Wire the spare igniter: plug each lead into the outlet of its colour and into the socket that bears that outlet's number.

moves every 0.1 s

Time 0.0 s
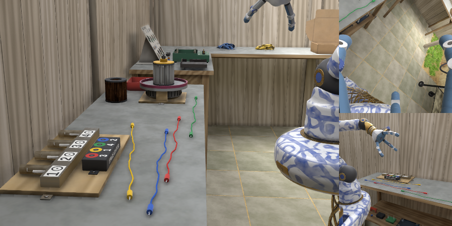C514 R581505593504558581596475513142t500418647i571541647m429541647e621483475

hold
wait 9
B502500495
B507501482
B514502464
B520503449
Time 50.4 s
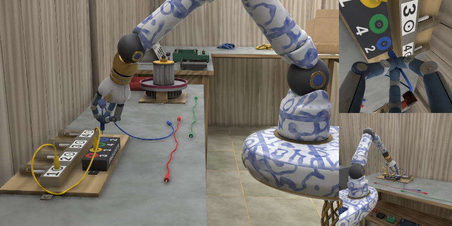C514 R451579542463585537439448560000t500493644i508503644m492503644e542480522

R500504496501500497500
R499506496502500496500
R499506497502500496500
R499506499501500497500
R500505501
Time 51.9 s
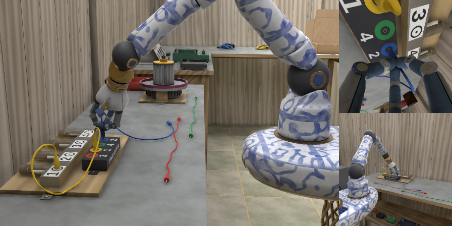C514 R451584541468586539436450558002t500492645i508504645m491504645e538484521

Rt500502499i495498498m505498498
Ri494497498
hold
hold
R499501501495500495500
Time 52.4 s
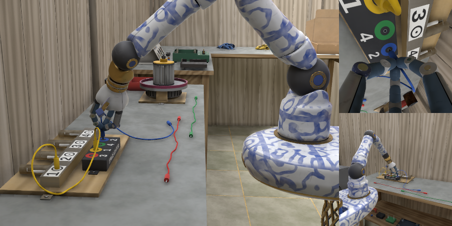C514 R451584541468586539436450558001t500493645i508505646m491504645e538484521

R498501502491500490500m506498497
R498502503492500491500
hold
R501502499
Ri495496497
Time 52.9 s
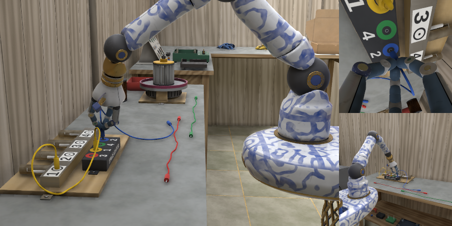C514 R451584542476592531432461562002t500493645i508506646m491504645e535485527

R500500500500500500500
R500500500
hold
hold
hold
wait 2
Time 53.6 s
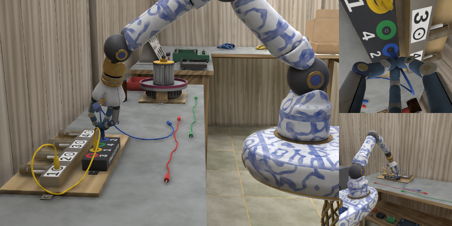C514 R450584542476592531432461562001t500493645i508505646m491504645e535485527

R499502501495500495500
R499504501491500491500
R500507502492500492500
R501509500
R501509500m506498498
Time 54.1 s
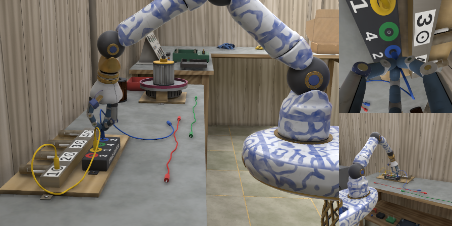C514 R450584541484596523429473565002t500493645i508505646m491504645e533488532

R501511501
R500512500
R500513500t500502499i493496496m506498498
Rt500503499i492495495m506497498
hold
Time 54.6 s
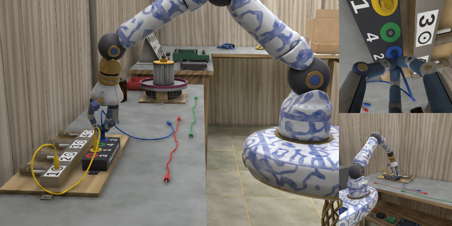C514 R451585542484596523429472565002t500493644i510505646m492504644e532488532

hold
hold
hold
hold
hold
hold
hold
hold
hold
hold
hold
hold
hold
hold
hold
hold
hold
hold
R499508500
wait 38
R499506500t500501499i493497496m505499499
R499504500t500497501i497499499m501501501
R499503500t500492501i503503500m496504502
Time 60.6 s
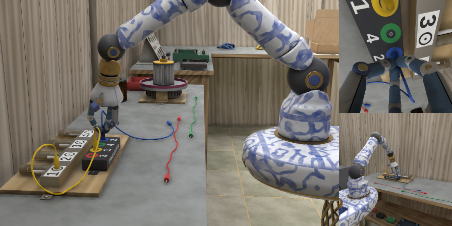C514 R451586541484596523429473565002t500493645i510504646m492503644e532488532

R499501501500500500500t500493502i503503501m496504503
R499500501t500491501i508506501m491508503
R500496500t500496501i504503501
R506488494t500495500i505503500m494504501
R513478489500499500500t500498500i502501500m498501500
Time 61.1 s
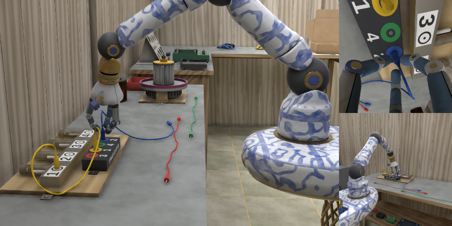C514 R451585541485596523429473565020t500483647i515509647m484510647e533487532

R521466487502495498500t500496500i503501500m498500500
R525459490504489496500i502501500
R526460503506481492500t500497500i502501500m498501500
R526467519509475489500t500498500i502501500
R526484535510472488500
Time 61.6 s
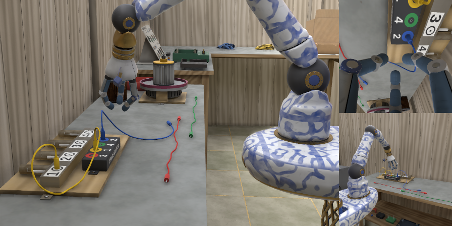C514 R462567539486595527416474547027t500478647i518511647m481511647e547476531

R526498544510471487500t500498500i502501500m498501500
R525506548509471486500
R525508549509472485500t500498500i502501500m498501500
R525509549509472485500
R525508549509472485500t500498500i502501500m499501500
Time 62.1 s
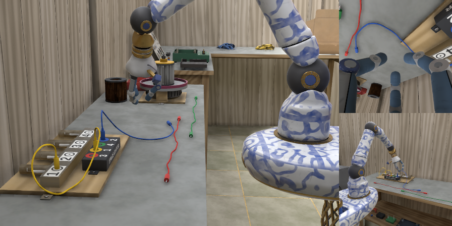C514 R477568565492592538401496489033t500475647i521512647m479512647e554472538

R525508549509473484500t500499500
R525508548508473484500t500498500m498501500
R525508548507473483500t500499500i501501500
R525508548507473482500t500498500i502501500m498501500
R525509548507473482500t500499500i501501500
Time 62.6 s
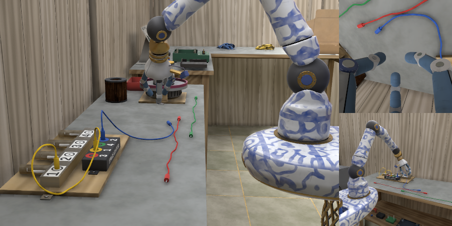C514 R491572591497588548421528445037t500473647i523513647m477513647e557471545

R525509549507474482500t500499500i501501500
R525508548507475481500
R525509547506474480500
R523513545506475480500e498506519
R521520541506476480500
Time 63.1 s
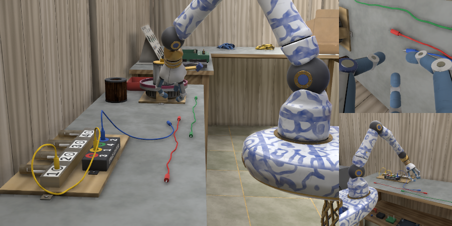C514 R504577617502582557469555422039t500472647i524514647m476514647e558473553

R516533532504482484500
R512543524503488489500
R507541514502493495500
R503531506
R501516501
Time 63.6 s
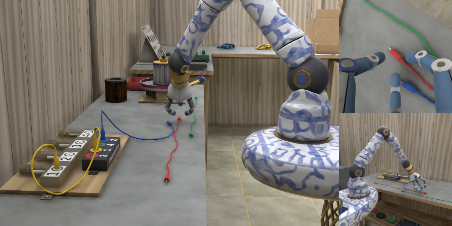C514 R509595628504579562496562421039t500472647i524514647m476514647e548482561

hold
hold
hold
R498503502500501500500t500501500i499499500m502499500
R497507505500502500500t500504499i494497498m506497498
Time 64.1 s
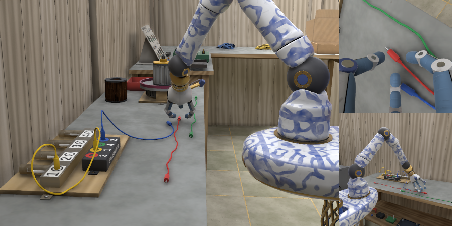C514 R509597628503579562495562422039t500472647i524514647m476514647e547483562

R497509507500502500500t500502500i498498500m503499500
R497508506500502500500t500505500i496497500m504497500
R498508504i497498501
R499509501t500505500i496498500m503498500
R500509500t500502499i496498498m504498498
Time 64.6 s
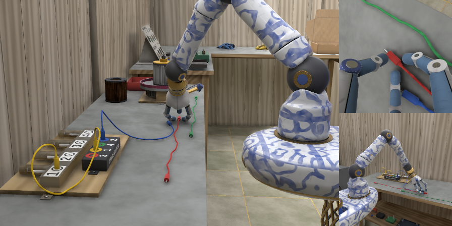C514 R508601631506579562493562422027t500478646i519511647m481510647e543487564

R500507500t500506498i492496497m508496497
Rt500507497i491496496m510496496
hold
R500501500t500497502i505504503m495504503
Rm492505504
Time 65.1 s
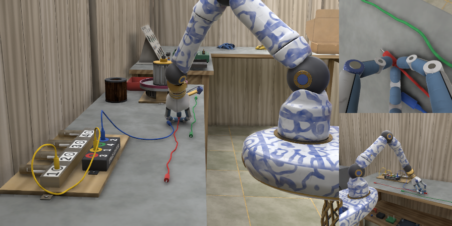C514 R508604631505579562493562422009t500485644i510505643m490505643e542488564

Rt500495503i508506505m490506505
R501502500t500498501i508506504m491506504
R501504500i508507504m491507504
Ri509507504m491508504
Ri510508505m491509505
R500504501i511509505m490510505
Ri511510505m489510505
Rt500503500i505505504m496506504
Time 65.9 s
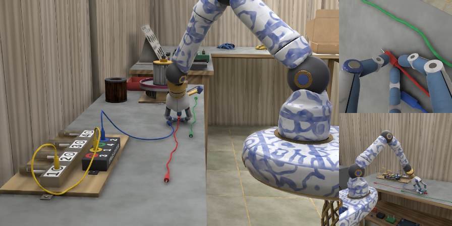C514 R508603631505578562493562422017t500480647i513506645m486506645e542488564

Rt500504499i500502501m500502501
R500504501t500507497i495499498m505499498
Rt500510495i489496495m510496495
Rt500505498i493498498m507499498
R500503500t500502499i498500500m501500500
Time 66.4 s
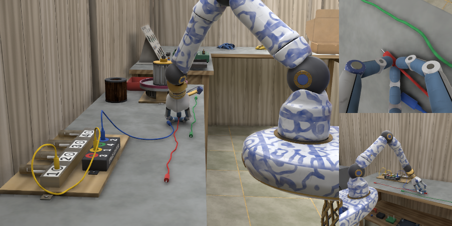C514 R508604631505578562493562422007t500486645i509504643m491504643e542488564

hold
R500504500t500503499m501501500
R500505500500500500500
R500505500505500499500
R500504499510500499500
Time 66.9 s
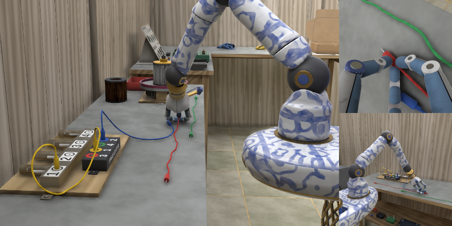C514 R508604631506576564493565424007t500485645i509503643m491504643e541489563

R500503499513500499500
R500503499513500499500
R499503499509500499500i498501500m502502500
Ri497500499m502503500
R500503500t500501500i497500500
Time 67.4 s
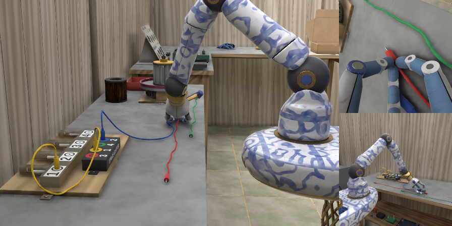C514 R508604631506565576493576436004t500488644i509504644m492500642e534492558

Rm501504501
hold
Rt500502500m502503501
R500502500i497500499
R500501500
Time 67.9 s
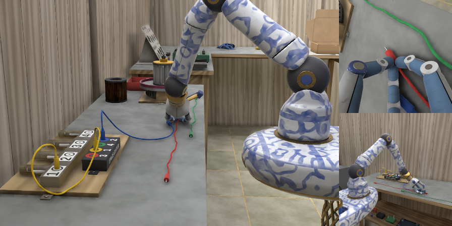C514 R508604631506565576493576436003t500489645i509503644m492500643e534492558

R500500500t500503499m503503500
R500499500i496499499
R500498500
R500496500
R500493500m504500499
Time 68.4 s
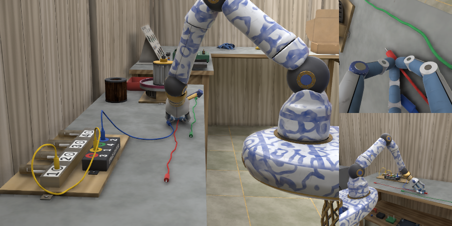C514 R508603631507564576494577436002t500491644i508504645m492503644e535492558

R500491500t500502499i496498498m504499498
R500489500t500503499i495498497m505498497
R500492500t500504499i494497497m506498497
Rt500504498i493497496m507497496
Rt500505497i491496495m509496495
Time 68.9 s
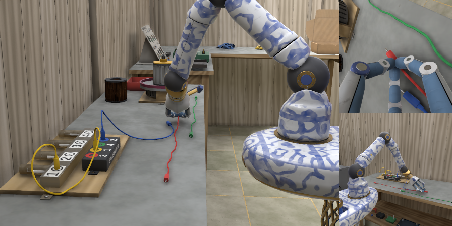C514 R508599631507564576494577436000t500492644i507503645m492503644e537489557

hold
Rt500505498
hold
Ri491496495
hold
R500496499m510496495
R499484495499500501500
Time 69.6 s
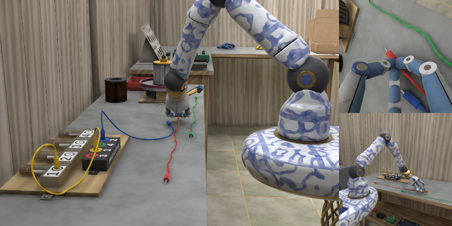C514 R508598631507564576494577436000t500493644i507503644m492503644e537489557

R497470491497501503500
R496457486494501506500i490495495
R494452480491502509500
R490458468489503511500
R485470456488503511500t500506497
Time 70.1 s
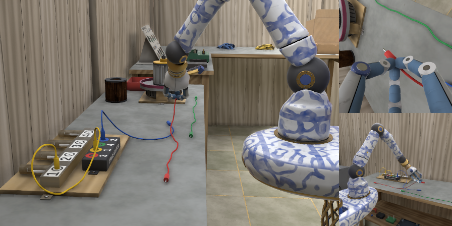C514 R505578621500573568483567428000t500492644i507503645m493503645e554474550

R482482447488503510500
R481489444488504510500
R480492442488504510500
R480492442487504510500
R481492442487504509500
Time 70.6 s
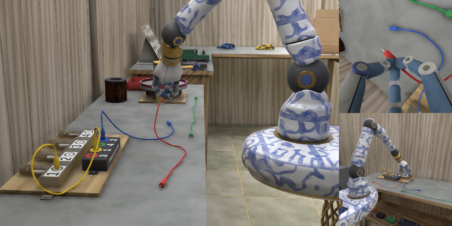C514 R495572591489585552468546417000t500493644i507503645m493503645e563468542

R481492443487504509500
R481492443487504509500
R481492443486504508500
R480492443486504507500
R480492442486504507500
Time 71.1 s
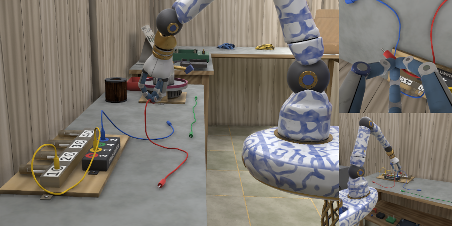C514 R485567561478592533456521412000t500493644i507503645m493503645e567466537

R480492442486504507500
R481493442485505507500
R480493442485505507500
R480493442485505506500
R480492443486504506500
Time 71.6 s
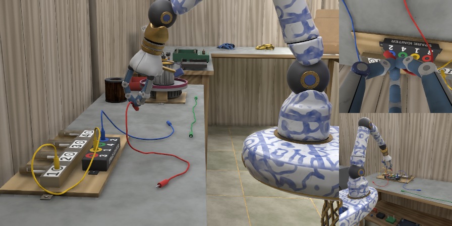C514 R474563530469594512448494415000t500493644i507503645m493503645e565467534

R480492443485504505500
R481492442485504505500
R481493443485504505500
R480493443485505504500
R479494448484505504500
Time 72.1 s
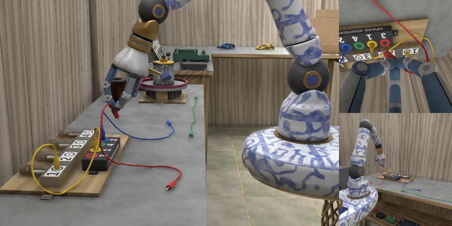C514 R464559500461592491443469424000t500493644i507503645m493503645e559469531

R477497465482505504500
R476501490481505504500
R476507523481504503500e485510537
R479515545483503502500e486514550
R483526549486503502500e484519553
